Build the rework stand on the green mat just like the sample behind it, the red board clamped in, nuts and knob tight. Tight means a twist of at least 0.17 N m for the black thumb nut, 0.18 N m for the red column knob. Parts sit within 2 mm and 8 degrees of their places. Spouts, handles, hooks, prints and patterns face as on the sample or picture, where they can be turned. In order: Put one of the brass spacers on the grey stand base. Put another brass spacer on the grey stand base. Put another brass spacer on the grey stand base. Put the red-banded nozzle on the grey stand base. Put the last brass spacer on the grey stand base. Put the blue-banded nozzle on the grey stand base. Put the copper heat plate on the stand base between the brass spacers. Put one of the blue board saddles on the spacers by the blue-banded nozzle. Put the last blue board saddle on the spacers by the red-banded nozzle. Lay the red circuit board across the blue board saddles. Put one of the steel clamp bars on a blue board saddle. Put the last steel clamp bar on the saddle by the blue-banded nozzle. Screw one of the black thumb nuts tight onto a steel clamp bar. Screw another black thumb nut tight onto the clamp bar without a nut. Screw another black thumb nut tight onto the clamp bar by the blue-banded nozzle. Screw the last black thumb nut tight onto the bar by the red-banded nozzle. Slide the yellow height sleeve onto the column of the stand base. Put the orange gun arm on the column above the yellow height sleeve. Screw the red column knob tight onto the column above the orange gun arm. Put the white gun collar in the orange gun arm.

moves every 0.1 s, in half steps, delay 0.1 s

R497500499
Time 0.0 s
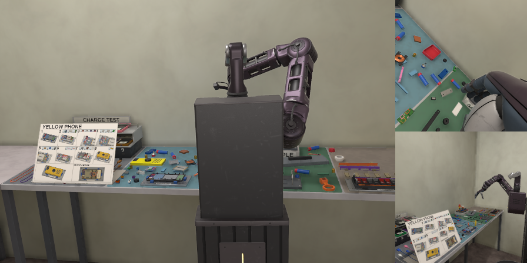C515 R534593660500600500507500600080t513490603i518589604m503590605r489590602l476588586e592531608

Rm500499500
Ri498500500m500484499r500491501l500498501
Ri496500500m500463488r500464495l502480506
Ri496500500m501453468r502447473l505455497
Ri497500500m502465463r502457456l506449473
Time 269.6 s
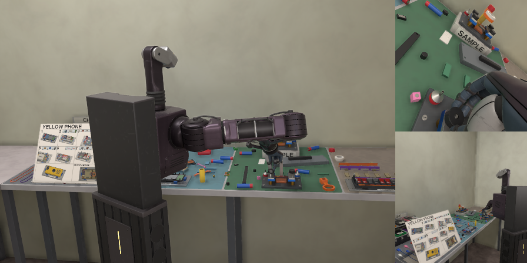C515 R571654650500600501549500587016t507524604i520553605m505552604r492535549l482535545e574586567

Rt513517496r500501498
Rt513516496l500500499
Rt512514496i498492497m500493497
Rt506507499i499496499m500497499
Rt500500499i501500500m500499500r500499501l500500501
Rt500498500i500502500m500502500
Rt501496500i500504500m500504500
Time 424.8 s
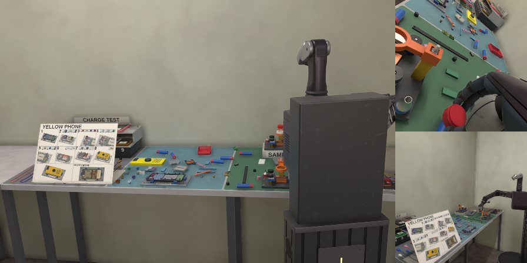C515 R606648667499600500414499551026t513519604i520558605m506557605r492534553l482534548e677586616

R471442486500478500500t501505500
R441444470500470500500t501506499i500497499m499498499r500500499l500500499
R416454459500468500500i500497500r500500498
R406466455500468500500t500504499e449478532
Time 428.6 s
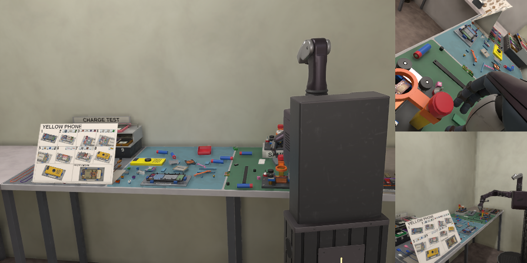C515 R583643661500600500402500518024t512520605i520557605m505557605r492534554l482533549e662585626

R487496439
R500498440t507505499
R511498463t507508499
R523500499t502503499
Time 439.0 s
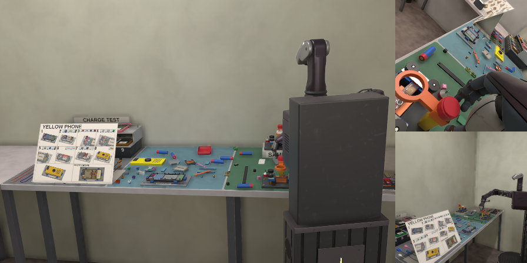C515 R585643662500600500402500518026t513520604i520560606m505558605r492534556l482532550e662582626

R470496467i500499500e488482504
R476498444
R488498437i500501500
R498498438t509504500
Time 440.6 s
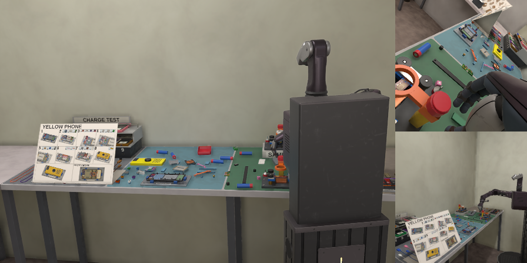C515 R585643663500600500402500518025t513520604i520558605m505558605r492534556l482532550e661581626

R511500478
R510498459
R501498441
R484500431e507476493
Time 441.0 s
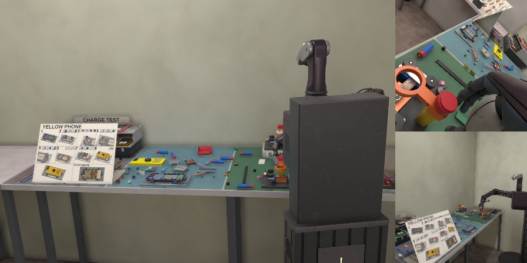C515 R586642659500600501402499519030t513520604i518566606m505558605r492534556l482532550e665579624

R472500434i501489499e489476502
R463500443m501493499e475480510
R452500448i500499500m500496499
R456508457m500499500
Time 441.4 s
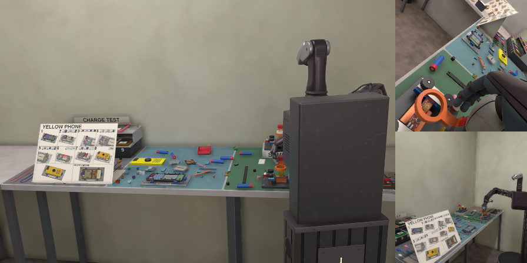C515 R581642646500600501402500518025t512520604i520557605m505559605r492534556l482532550e661574625

R475522474
R493528490
R501526497
R502516499
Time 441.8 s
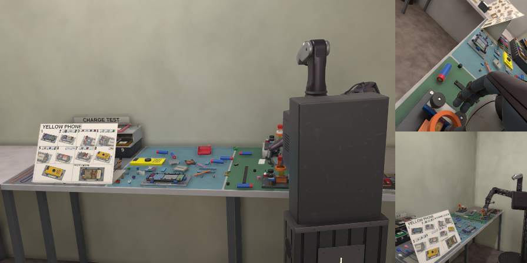C515 R576647642500600500402500518026t512520604i520558605m505558605r492534556l482532550e658576626

R508508497
R514502495
R517498496
R512498496
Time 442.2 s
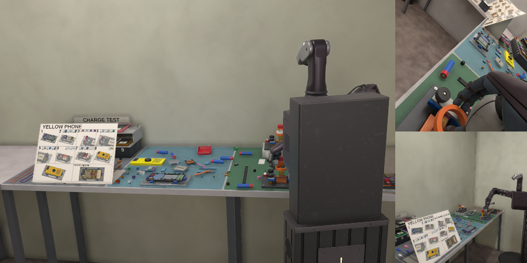C515 R578648642500600500402500518025t513520604i520558605m505558605r492534556l482532550e661577626

R505500497
hold
hold
R494498499
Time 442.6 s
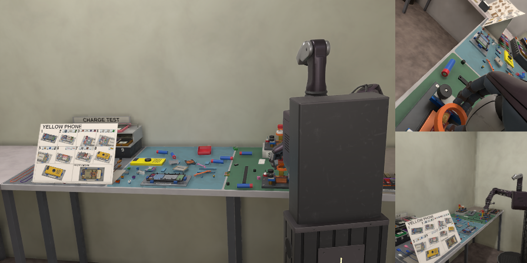C515 R580648642500600500402500518024t513522604i520559605m505559605r492534556l482532550e662577625

R490492500t500497501
R490474500e494480499
R497462502t500499500e501472494
R511472524t500501500
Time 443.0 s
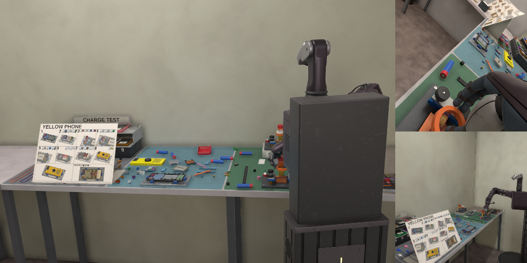C515 R578645642500600500402500518026t512519605i520558605m505558605r492534556l482532550e661574625

R526488548
R534500549
R533500541
R523500545
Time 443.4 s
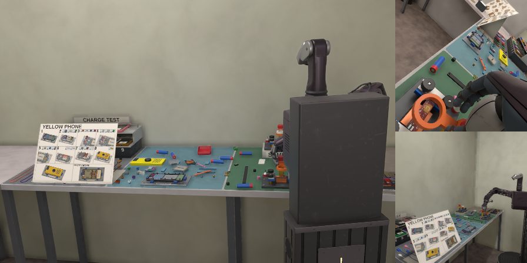C515 R584643650500600500402500518026t512520605i520558605m506559606r492534556l482532550e665577624

R516500559
R503502561m498490498
R491502550m499490497
R477500516i498492499m500497499
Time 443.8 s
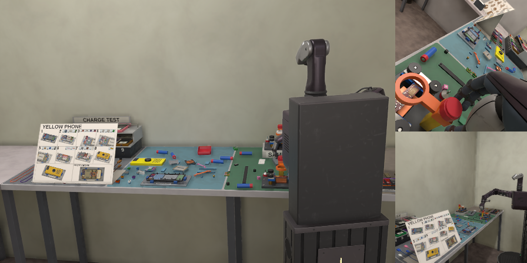C515 R585643661500600500402500518027t512520605i521561606m505559605r492534556l482532550e662581626

R469498480i499498499m500501500e485486506
R473498451e494472499
R481498438i500501500
R496500437500500500500t506502500
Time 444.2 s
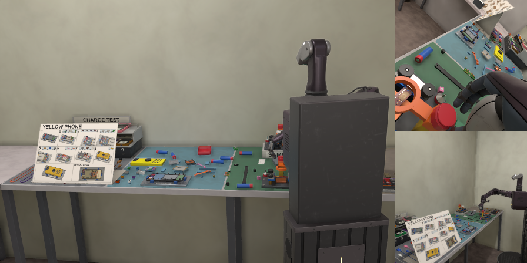C515 R581643657500600501402500518028t503517604i519558605m505558605r492534556l482532550e661577626

R504498446t512507500
R504498471
Rt501501499
Rt499500500
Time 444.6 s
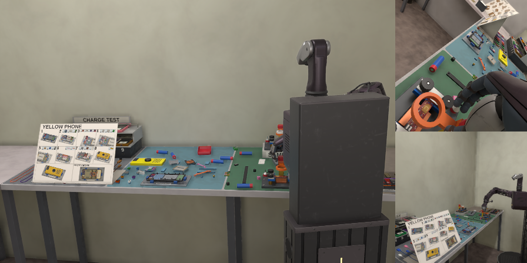C515 R582642649500600501402500518025t514521604i520558605m505558605r492534556l482532550e663575624

R499500498
Rt499495500i500505500m500505500
R499498503
R501500509
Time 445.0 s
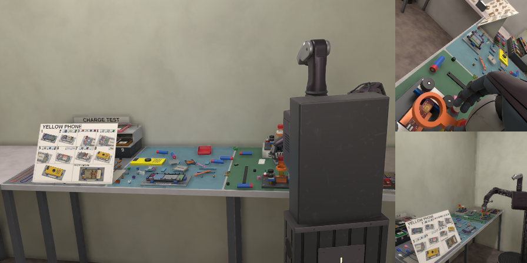C515 R582643649500600500402500518030t513518604i520561605m505561605r492534556l482532550e663575624

R501500516
R503500522
R503500529
R503500529
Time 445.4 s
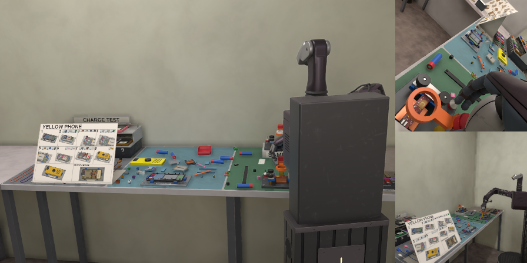C515 R583643653500600500402500518035t512516604i520563605m505563605r492534556l482532550e663577625

R501500516
hold
R499500498
hold
Rt500505500i500496500m500496500
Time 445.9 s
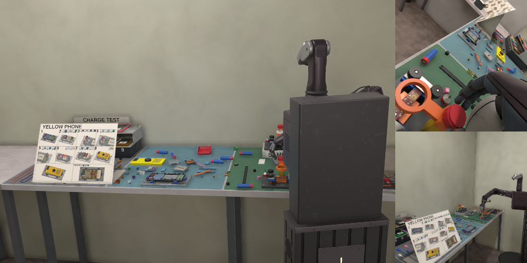C515 R583643656500600500402500518035t512516604i520563605m505563605r492534556l482532550e662579625

hold
R500500500i500496500m500496500
Rt500501500i500496500m500496500
Rt500499500i501500500m500498500
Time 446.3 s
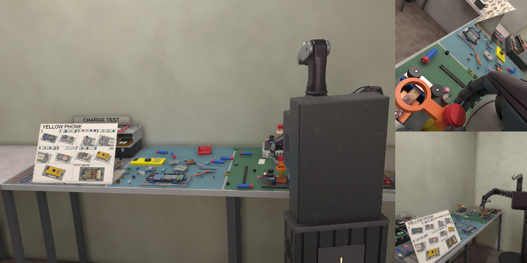C515 R583643656500600500402500518027t513519604i520559605m505558605r492534556l482532550e662579625

Rt501506499i500497499m500498499r500500499
Rt501513497i499494498m500496498r500500497l501501498
Rt501517495i499492498m500494497
Rt501516496m500494498
Ri499491498m500493498r499500498l500500498
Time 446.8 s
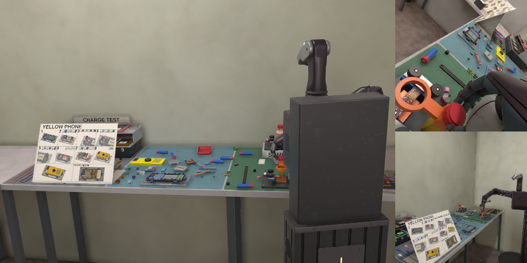C515 R584643657500600500402500518023t513522604i520559605m505556604r492534553l482533547e662579625

Rr499500498
R496498498500504500500r500500498l500500498
R498498497500508500500r500500498l500501498e499486498
R498498497500514500500e494478499
R499498498500516500500r500500498l500501498
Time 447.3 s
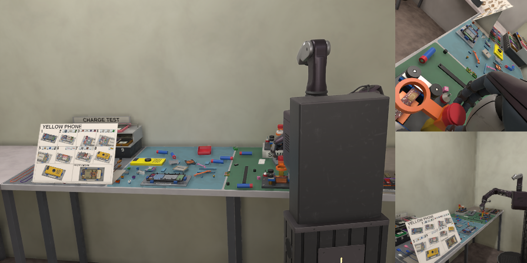C515 R583643656500600500403500524023t512522604i520558605m506556604r492534550l482534545e662576625

R499498498500518500500
R499498498500518500500
R499498498500512500500t504516496r500501499l500501499
hold
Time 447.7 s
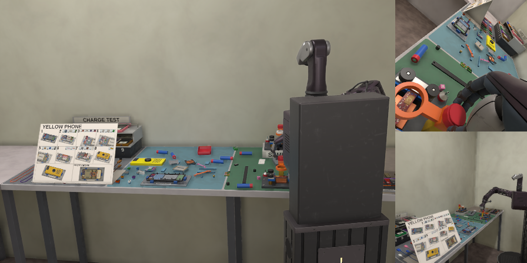C515 R583643656500600500406500534023t510522604i520558605m506557605r492534548l482535543e661573625

hold
hold
Rt506516495r500501499
hold
R500498500
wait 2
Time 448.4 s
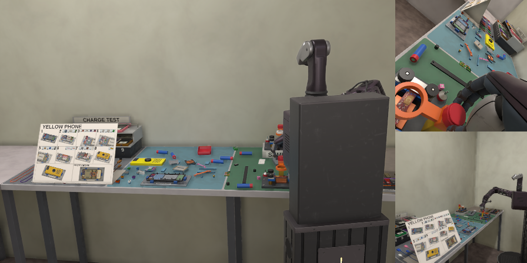C515 R584643656500600500406500534023t511522604i520558605m506557605r492536547l482536543e661573625

R499498498502516499500e497492499
R499498498502532499500e499490498
R498498497500540500500t506515495
R498498497500540500500
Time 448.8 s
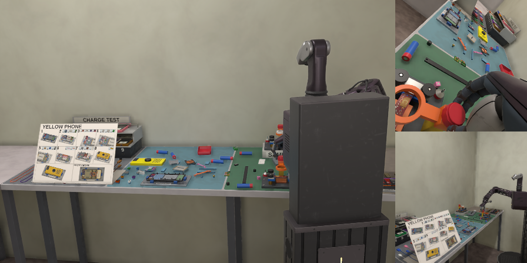C515 R584643657500600500414500551022t510523604i521558605m506556604r492536547l482536543e661572624

R498498497500538500500t508515496m499494498
R498498497500538500500
R496498498500540500500
R496498498500538500500
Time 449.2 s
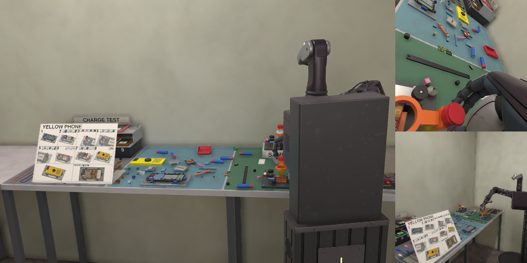C515 R584643657500600500431500572021t510522604i521558605m505555604r492536547l482536543e661574625

R496498498501524502500t510516495i498491498
Rm500498499
hold
hold
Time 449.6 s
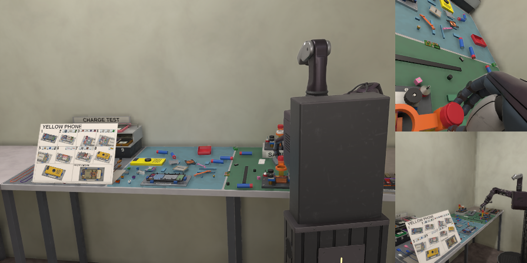C515 R584643657500600501439499579020t510523604i520558605m505554604r492536547l482536543e661575625

R491498494499516498500
R491498494500530500500
R491498494500538500500t511516496
R491498494500538500500e474500511
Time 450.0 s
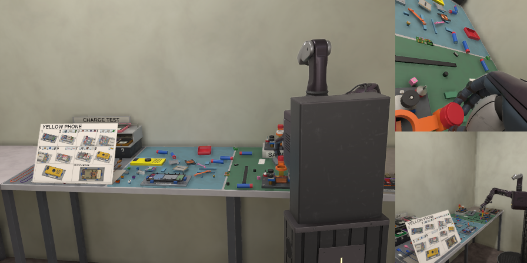C515 R584643657500600501454499589019t508523603i520557605m505553603r492536547l482536543e658576627

R489498495498538501500e469498512
R489498495498536501500
R489498495500524500500t514513496m500500501
Rt514512497i498493498
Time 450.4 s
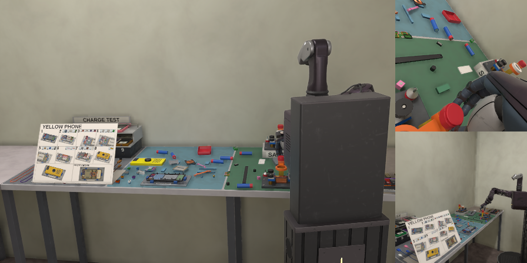C515 R585643657500600501476499597018t506524603i520556605m505553603r492536547l482536543e654576628

Rt514510498i498494499m501500500
Rt513509498i499495499
Rt510506499i499496499
Rt504502500i500499500m499500501
Rt500499500i500501500m499501501
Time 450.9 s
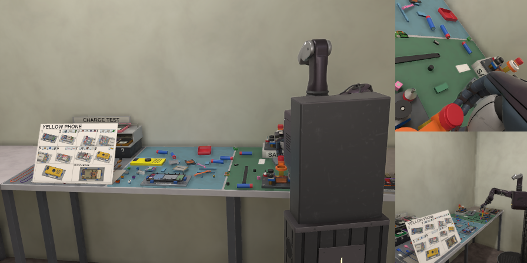C515 R584643657500600501477499597019t504523603i519556605m505553604r492536547l482536543e653576629

Rt501497500i501504500m499503500
Rt503496500i500505500m500505500
Rt508494501i501505500m500509500r500500501l501498502
Rt510495501m501509500r500498505l501497503
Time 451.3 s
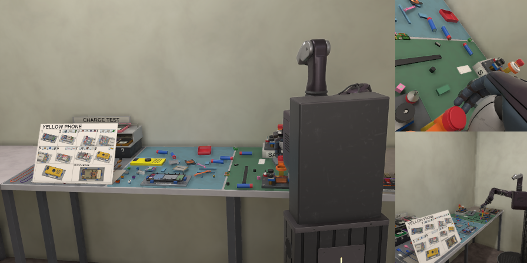C515 R583643656500600501476499597030t505518603i519561605m505559604r492536547l482535543e653576629

Rt510496501m501505501r500499504l500499503
Rt504499500m501501500l500499502
Rt500501500m500499500r500500502
Rm500499500l500500501
Rl500500501
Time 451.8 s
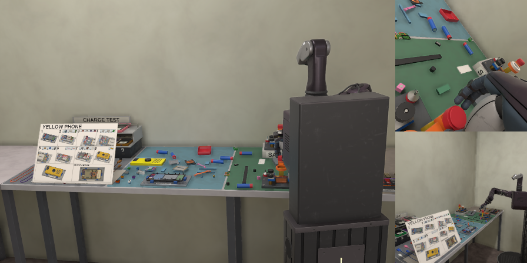C515 R583643656500600501476499597035t513516604i520563605m505563605r492534553l482533547e653576629

Rr500500502l500500501
Rl500500501
Rl500500501
Rr500500501l500500501
Rr500499501l501500502
hold
hold
hold
R498500497
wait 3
R499500498500484500500
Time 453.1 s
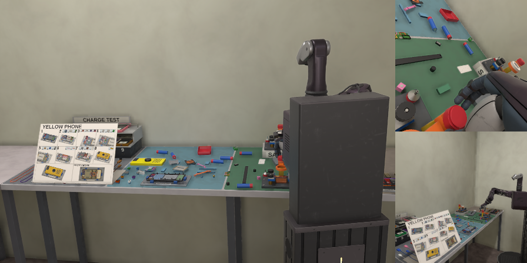C515 R583643656500600501476499597035t512516604i520563605m505563605r492533555l483533550e653576629

R500500500500470500500
R501498502500466500500
R500498500500464500500
R500498500500454500500e521488488
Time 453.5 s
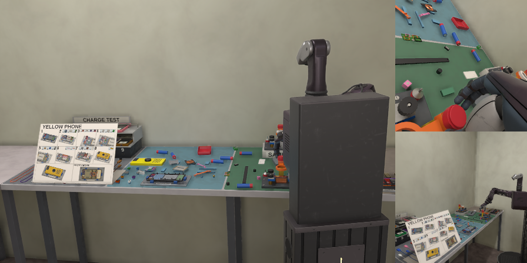C515 R583643656500600501457499590035t512516604i520563605m505563605r492533555l483533550e658576627

R499500498500440500500
R499500498499432498500
R499500498499432498500
R499498498500434500500
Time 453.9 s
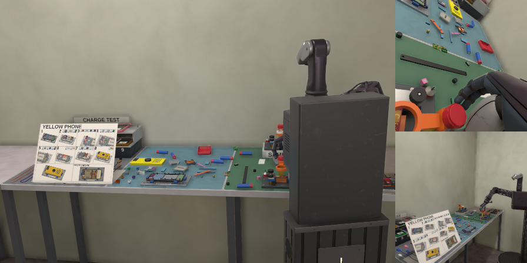C515 R584643656501600500423501564035t512516604i520563605m505563605r492533555l483533550e661572625

R497498499501438502500e509516499
R497498499501458502500
R501500497500480500500
hold
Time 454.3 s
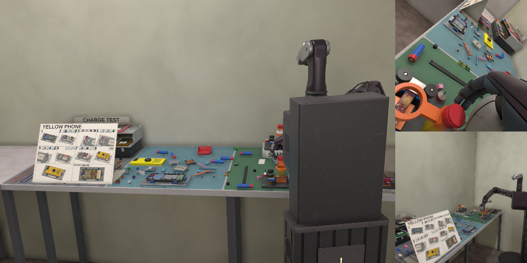C515 R584643657499600500405499532035t512516604i520563605m505563605r492533555l483533550e662575625

hold
R495500496t500503500i500497500m500497500
Rt500504500i500496500m500496500
Rt500504500i500496500m500496500
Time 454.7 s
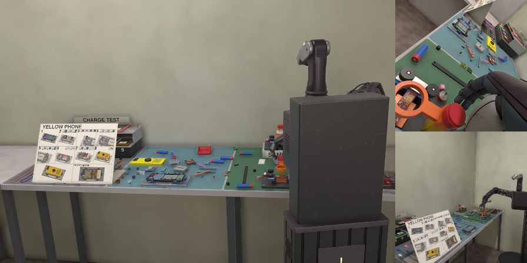C515 R583643656500600500405500532032t513517604i520561605m505562605r492533555l483533550e662575625

Rt500504500i500496500m500496500
R499498498500504500500t500499500i500496500m500496500
R499498498500508500500t500504499i500498499m500499499
R499498498502514499500t501510498i499496499m500498499r500500498l500500498
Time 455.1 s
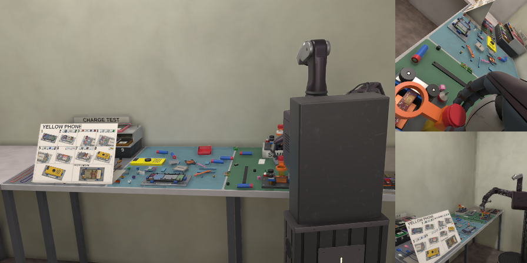C515 R583643656500600500406500533027t512518604i520558605m505557605r492533555l483533550e662574625

R501498497502518499500t501513498i499495499m500497499
R498498497500518500500t501512498m500496499r500500497
R496498498500516500500i499492499m500494499l500500498
R497498499500512500500t503511497i499492498r500500498e497490499
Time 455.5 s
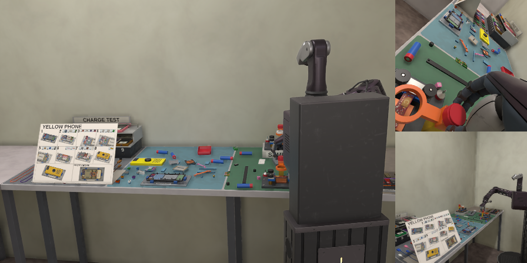C515 R583643656500600500410500544024t511521604i520558605m506557605r492533553l482533548e661572624

Rt504512497r500500498l501500498
Rt504513497m499494498r500500498l501501498
Rt505515496i498492498r500500498
R499500498500502500500t505518495i498491498m499493497r500500498l500500498
